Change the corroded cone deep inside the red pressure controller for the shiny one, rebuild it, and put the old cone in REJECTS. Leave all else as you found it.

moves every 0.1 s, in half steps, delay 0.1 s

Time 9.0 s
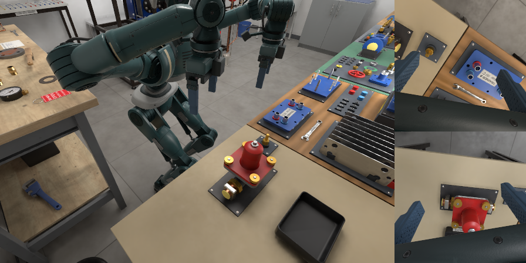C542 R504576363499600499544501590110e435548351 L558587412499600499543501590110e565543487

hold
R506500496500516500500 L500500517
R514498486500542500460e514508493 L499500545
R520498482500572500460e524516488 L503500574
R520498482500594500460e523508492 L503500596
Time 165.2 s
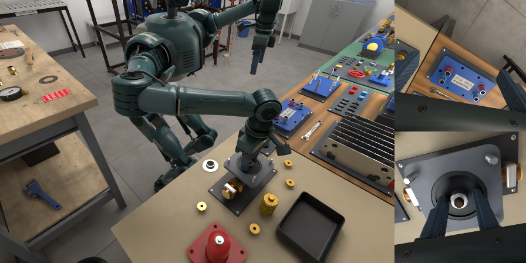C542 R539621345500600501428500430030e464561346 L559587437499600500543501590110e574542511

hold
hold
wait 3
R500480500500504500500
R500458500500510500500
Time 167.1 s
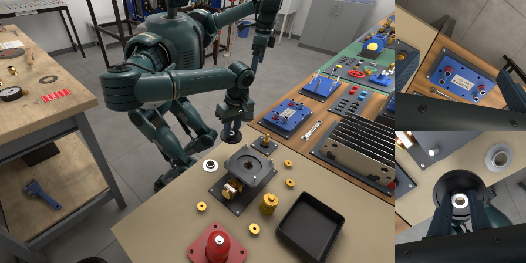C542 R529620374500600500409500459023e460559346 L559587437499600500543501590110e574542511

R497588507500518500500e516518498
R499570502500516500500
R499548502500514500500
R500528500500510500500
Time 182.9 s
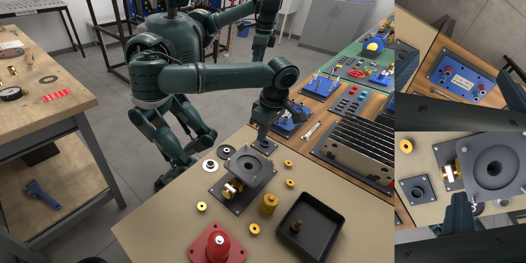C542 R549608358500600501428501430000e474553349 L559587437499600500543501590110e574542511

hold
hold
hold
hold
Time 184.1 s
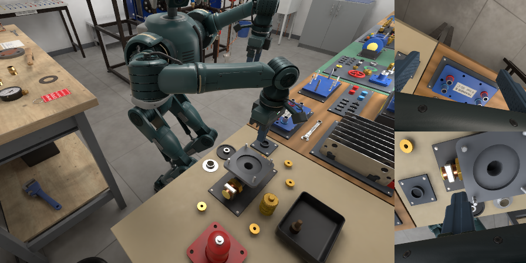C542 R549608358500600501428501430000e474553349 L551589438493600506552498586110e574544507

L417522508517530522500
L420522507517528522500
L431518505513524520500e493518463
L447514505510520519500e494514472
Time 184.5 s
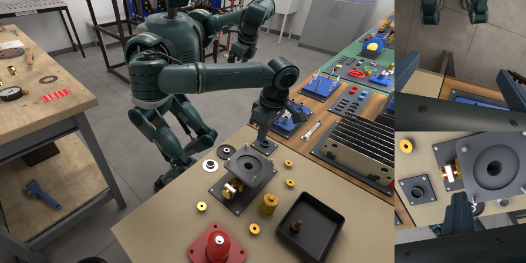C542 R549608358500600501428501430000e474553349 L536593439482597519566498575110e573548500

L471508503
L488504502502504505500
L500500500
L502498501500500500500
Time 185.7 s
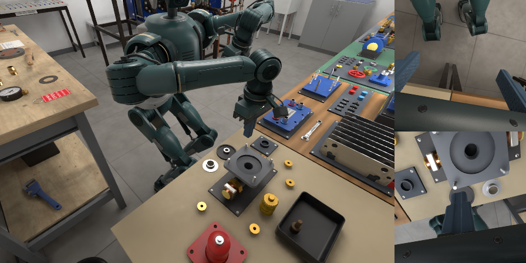C542 R535603359501600500422501437000e463554347 L530595440477594523572500570110e572550496

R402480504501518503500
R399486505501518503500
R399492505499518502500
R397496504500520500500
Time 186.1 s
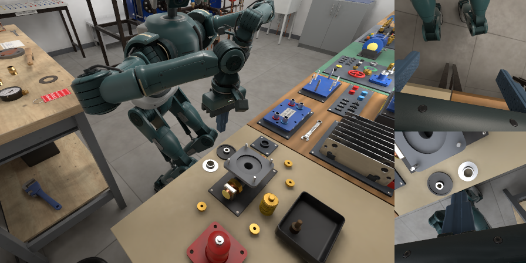C542 R514599360501600501415501448000e445560346 L530595440477594523572500570110e573550496

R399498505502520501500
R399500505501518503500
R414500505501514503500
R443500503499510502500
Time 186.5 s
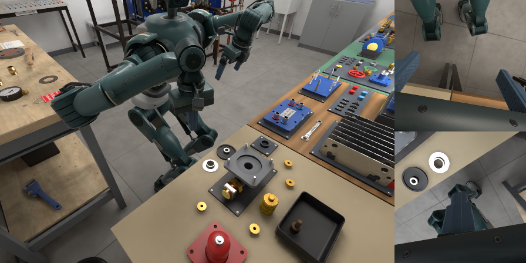C542 R494599361501600500408501460000e427572349 L530595440477594523572500570110e573550496

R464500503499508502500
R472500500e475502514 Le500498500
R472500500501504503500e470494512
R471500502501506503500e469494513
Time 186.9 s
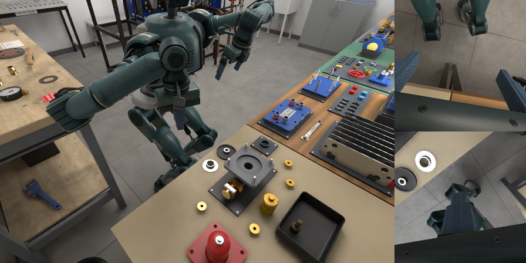C542 R486599361500600500407500464000e420578352 L530595440477594523572500570110e572549496

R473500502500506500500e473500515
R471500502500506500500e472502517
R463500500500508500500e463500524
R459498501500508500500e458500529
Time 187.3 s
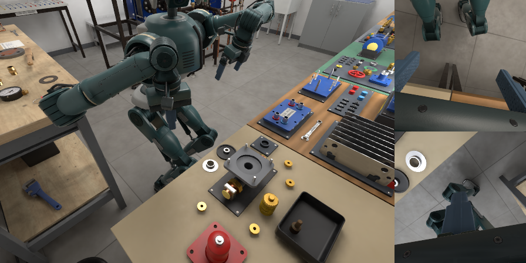C542 R480599361500600500405500469000e414577356 L530595440477594523572500570110e573549496

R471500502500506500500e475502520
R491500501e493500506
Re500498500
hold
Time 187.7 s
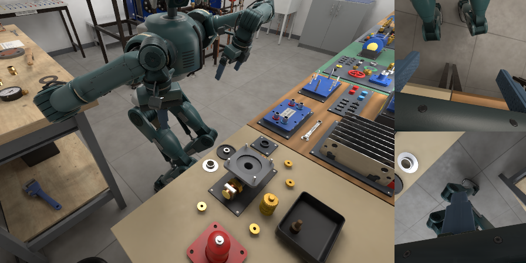C542 R475599362500600500404500472000e408577360 L530595440477594523572500570110e572549496

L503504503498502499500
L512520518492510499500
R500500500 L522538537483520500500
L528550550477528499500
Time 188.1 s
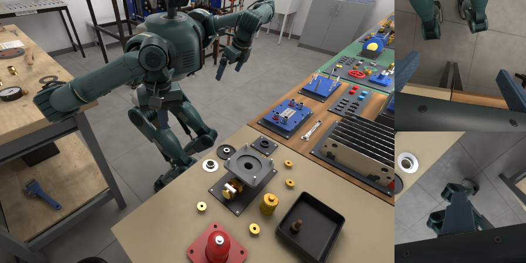C542 R475599362500600500404500472000e408577360 L532597442478595521575503566110e574550498

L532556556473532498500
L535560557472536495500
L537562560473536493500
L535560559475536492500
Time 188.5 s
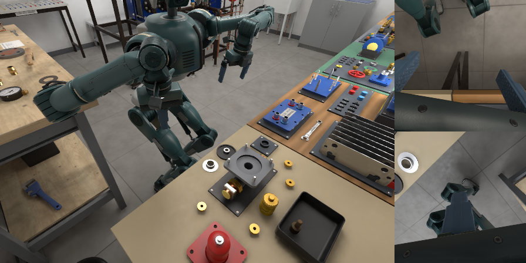C542 R475599362500600500404500472000e408577360 L539609454484599506588512545110e581559516

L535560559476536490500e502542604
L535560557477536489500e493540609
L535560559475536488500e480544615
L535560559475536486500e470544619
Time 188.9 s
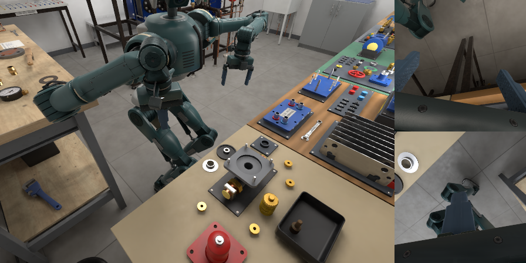C542 R475599362500600500404500472000e408577360 L546622466491599491598511519110e581569538

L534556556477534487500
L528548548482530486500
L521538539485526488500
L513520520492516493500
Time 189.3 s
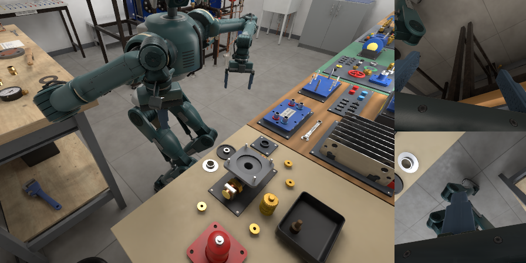C542 R475599362500600500404500472000e408577360 L553633477496597477600502494110e573577561

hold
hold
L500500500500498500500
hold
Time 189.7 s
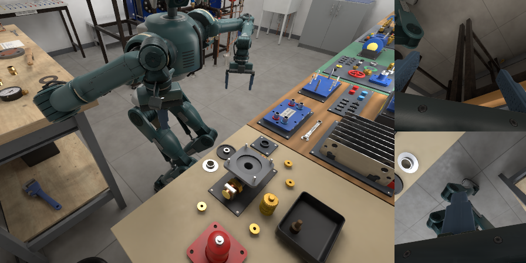C542 R475599362500600500404500472000e408577360 L554635479497597474599500490110e570578567

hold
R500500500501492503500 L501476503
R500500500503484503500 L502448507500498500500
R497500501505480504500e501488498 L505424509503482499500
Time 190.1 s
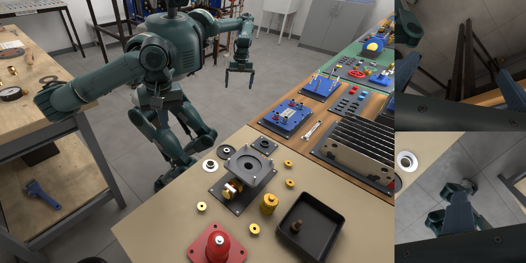C542 R475599362499600501405499469000e408577360 L554631479497597474600500490110e570578567

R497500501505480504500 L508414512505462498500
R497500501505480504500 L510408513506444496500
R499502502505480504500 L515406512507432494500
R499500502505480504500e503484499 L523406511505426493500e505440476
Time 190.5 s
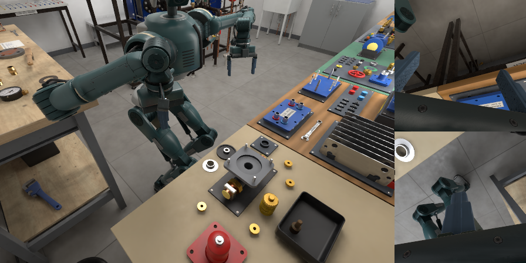C542 R475599362496600504411498455000e409575359 L556613482507597478598498520110e570570567

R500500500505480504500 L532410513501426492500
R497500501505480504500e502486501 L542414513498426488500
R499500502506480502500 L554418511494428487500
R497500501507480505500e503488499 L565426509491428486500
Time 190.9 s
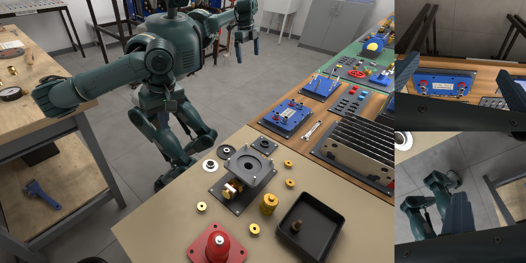C542 R474599362492599507418497442000e409573359 L563594484523596487573492567110e570558563

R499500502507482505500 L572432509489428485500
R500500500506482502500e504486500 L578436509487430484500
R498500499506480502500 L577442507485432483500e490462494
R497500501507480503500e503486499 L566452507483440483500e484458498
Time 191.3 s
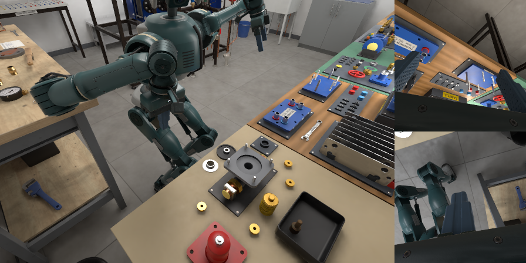C542 R474599362488599510427499432000e410571358 L578580486538592495530493595110e570552560

R499500502507482503500 L552464505485452483500e483462500
R499500502504490501500 L529480503491474490500e489476500
R500500500500496500500 L511494500
hold
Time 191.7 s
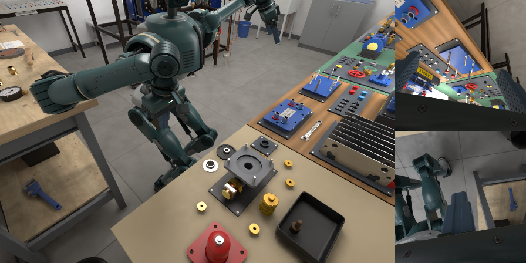C542 R474599363486598513435500424000e411569358 L587574487547588499501500600110e567544560

L500502500500500500500
hold
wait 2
B501497496
B502491490
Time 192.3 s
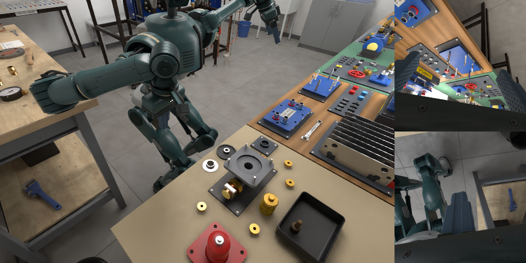C542 R474599363486598512435500424000e411569358 L588574487547588499501500600110e567544560

B504484482
B505478475
B506473468
B507469463
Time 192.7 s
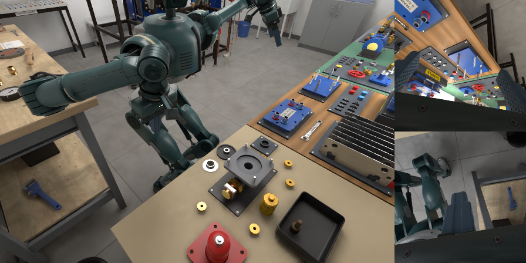C542 R468599357486598513431500427000e404569355 L587574476547588497506500600110e569544550

B508466460
B508464458
B508463457
B508464457
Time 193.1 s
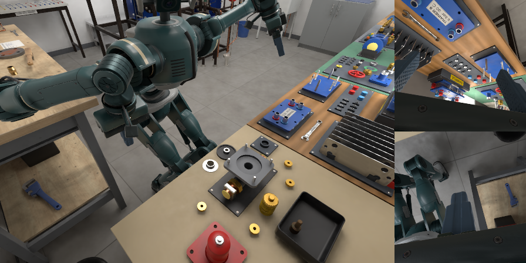C542 R448599342488598515422500437000e382569348 L581574445546588491519500598110e574544516

B507466459
B507469462
B506473468
B505478474
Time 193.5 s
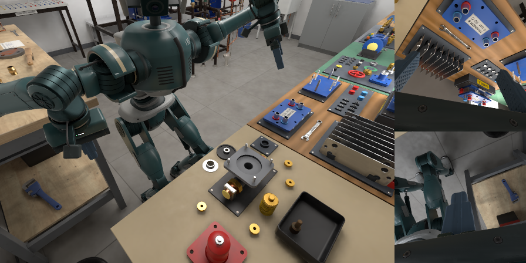C542 R430599333490598516416500445000e368569346 L574574421545588487529500596110e574544497

B504483480
B503489487
hold
hold
